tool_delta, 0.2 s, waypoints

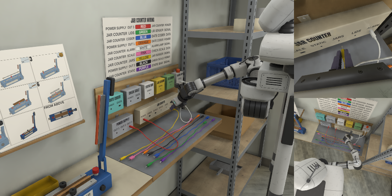R 159 560 1481, -39 73 57, 73 -14 67, 11. Base. Camera 654, 0 32 95, 100 1 0

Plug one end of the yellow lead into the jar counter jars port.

R502502503510503489489 B500500500
